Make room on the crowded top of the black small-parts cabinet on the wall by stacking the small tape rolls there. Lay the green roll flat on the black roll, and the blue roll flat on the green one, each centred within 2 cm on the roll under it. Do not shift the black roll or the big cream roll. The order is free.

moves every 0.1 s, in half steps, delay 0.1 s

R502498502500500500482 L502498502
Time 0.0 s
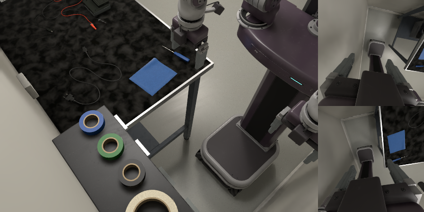C560 R519656385500600499436500577094e564566424 L579657313501600500436500577094e624564351

R497494494498500502500
R488488481495500506500
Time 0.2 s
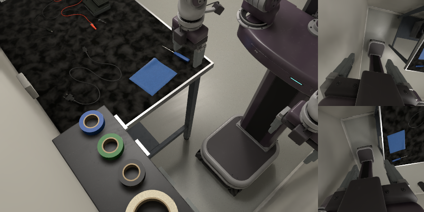C560 R518656385500600499436500577076e564566424 L579657314501600500436500577094e624564351

R475480459493500509500
R461470439488500515500
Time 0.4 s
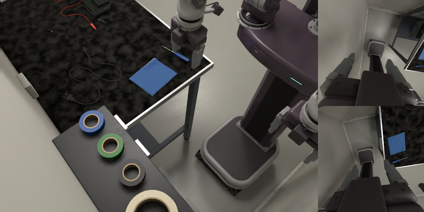C560 R516655382497600497436500577076e564566424 L579657314501600500436500577094e624564351

R450462424484500520500
R443460415479500524500
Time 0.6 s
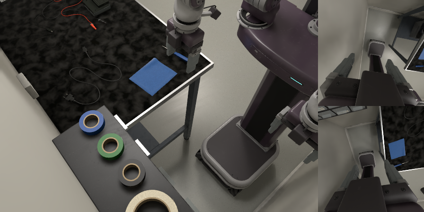C560 R512651375491599493436500577076e563566422 L579657314501600500436500577094e624564351

R440462409477500528500
R440464409477500530500
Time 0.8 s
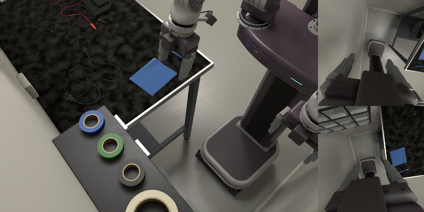C560 R505647365483597486436500577076e561567419 L579657313501600500436500577094e624564351

R438466406474500531500
R438470406474500531500
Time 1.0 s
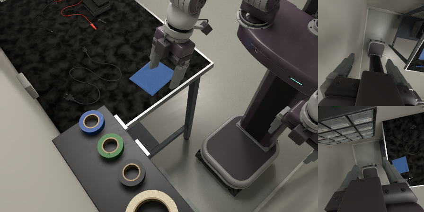C560 R499644355473594478436500577076e560568416 L579657314501600500436500577094e624564351

R438474406475500529500
R438476406475500529500
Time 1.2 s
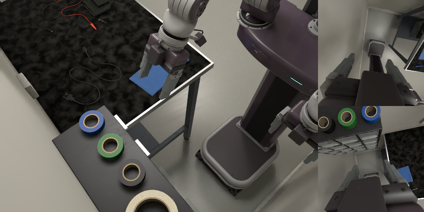C560 R492641345463588470436500577076e558570413 L579657314501600500436500577094e624564351

R436480406477500530500
R438486406477500530500
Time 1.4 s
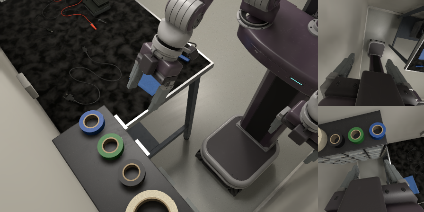C560 R485639335455581463436500577076e555573408 L579657313501600500436500577094e624564351

R443490413479500526500
R452492426482500520500
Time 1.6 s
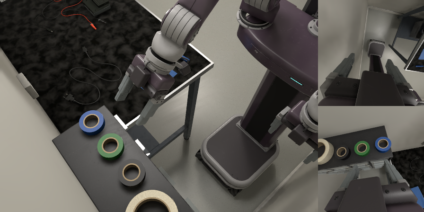C560 R479638325447574457437500577076e552577403 L579657313501600500436500577094e624564351

R464492444486500515500
R476494463491500511500
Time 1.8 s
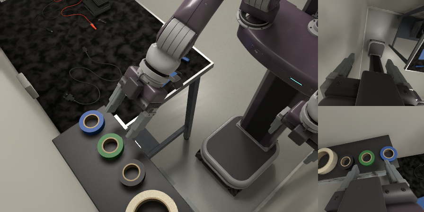C560 R474637317443568454437500578076e549582398 L579657313501600500436500577094e624564351

R488494483
R496496496498500504500
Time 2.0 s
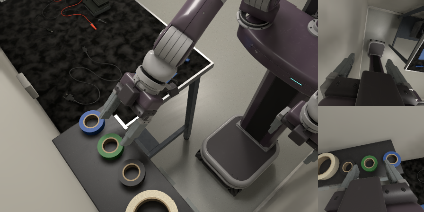C560 R472637313441565452437500578076e547585395 L579657313501600500436500577094e624564351

hold
hold
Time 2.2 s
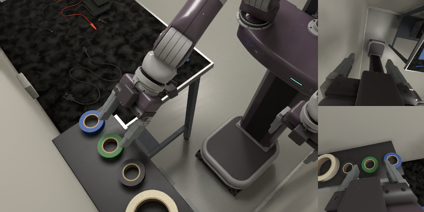C560 R471637313441565452437500578076e547586395 L579657314501600500436500577094e624564351

hold
hold
hold
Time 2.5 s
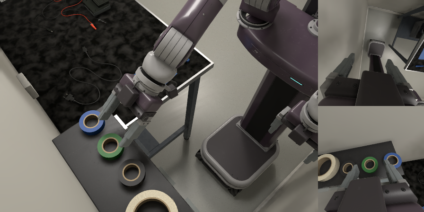C560 R471637313441564452437500578076e547586395 L579657313501600501436500577094e624564351

R502496504
hold
hold
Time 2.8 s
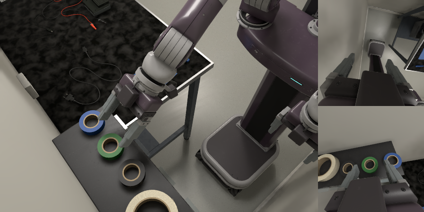C560 R471637313441564452437500578076e547586395 L579657313501600501436500577094e624564351

hold
R498508496
